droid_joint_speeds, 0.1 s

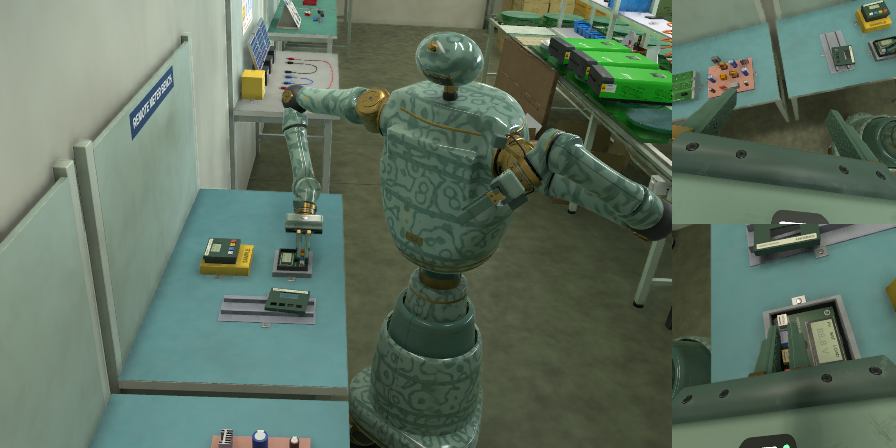R joints 60 86 -119 125 -56 -17 -66, 297 -289 792, 52 51 -68, 71 -71 1, 11. L joints 20 84 22 127 -94 87 -53, 407 303 1200, 51 -54 -67, -85 -44 -30, 110. Torso joints 321. Base. Camera 1420 914 1774, -64 -61 -47, -71 70 5

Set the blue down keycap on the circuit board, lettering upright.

[-0.01, 0.00, 0.00, 0.00, -0.01, 0.00, 0.01, 0.93, 0.00, -0.01, 0.01, 0.00, -0.01, 0.01, 0.00, 0.00, 0.001, 0.000, 0.000, 0.00]
